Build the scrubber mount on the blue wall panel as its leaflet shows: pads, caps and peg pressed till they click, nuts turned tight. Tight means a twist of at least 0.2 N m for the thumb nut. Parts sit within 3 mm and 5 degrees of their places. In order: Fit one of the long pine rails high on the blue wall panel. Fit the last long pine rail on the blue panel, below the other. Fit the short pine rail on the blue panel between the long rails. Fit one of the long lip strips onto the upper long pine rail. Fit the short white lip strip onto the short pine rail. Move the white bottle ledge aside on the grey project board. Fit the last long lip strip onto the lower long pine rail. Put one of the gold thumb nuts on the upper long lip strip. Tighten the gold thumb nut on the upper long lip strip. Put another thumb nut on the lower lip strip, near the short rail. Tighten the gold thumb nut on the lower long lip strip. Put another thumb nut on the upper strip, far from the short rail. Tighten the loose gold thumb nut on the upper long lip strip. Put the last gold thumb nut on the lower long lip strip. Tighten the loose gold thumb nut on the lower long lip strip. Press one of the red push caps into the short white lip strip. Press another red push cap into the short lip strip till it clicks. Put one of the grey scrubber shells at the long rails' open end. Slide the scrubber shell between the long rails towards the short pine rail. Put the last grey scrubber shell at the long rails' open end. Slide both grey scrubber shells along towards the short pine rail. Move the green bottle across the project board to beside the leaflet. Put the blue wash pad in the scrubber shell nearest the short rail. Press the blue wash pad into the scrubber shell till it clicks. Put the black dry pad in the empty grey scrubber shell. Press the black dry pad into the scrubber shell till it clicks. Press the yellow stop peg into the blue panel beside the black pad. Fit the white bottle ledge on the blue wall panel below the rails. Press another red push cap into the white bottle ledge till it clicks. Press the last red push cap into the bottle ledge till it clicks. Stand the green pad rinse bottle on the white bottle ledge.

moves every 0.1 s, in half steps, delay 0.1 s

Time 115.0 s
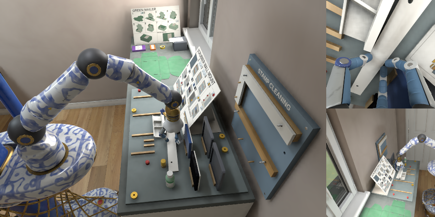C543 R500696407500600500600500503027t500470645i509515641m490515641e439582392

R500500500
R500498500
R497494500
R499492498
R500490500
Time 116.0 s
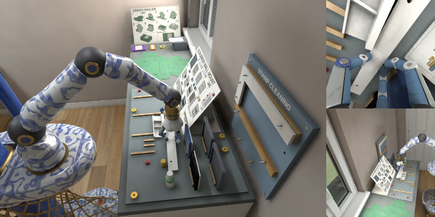C543 R500694407500600500600500503026t500469646i508513641m490514641e438580392

R503468500
R503458500
R503456500
R501460502
R501464502
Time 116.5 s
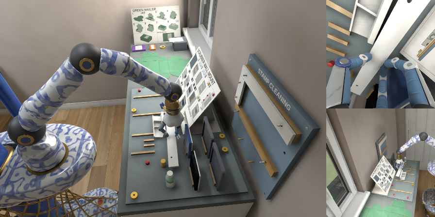C543 R501685407501600500600499503026t500469646i508513641m490513641e434576391

R500478500
hold
hold
hold
R503478497500500497500
R504454492499500493500e477476501
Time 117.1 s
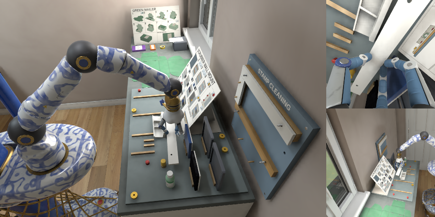C543 R501682407500600500600500503026t500469646i508513641m490513641e434575390

R509434477499498483500
R519424463499498470500
R527428451498500463500
R529440450498500463500
R531452453498500463500
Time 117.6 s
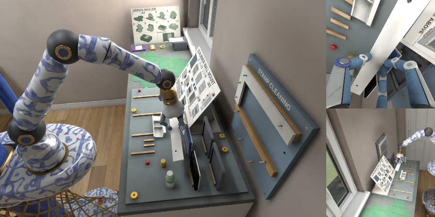C543 R506666399520598499598480504026t500469646i508513641m490513641e423564387

R533458452497500461500
R534464456498502460500
R535468458501502460500
R535472461501500460500
R537474459501498460500
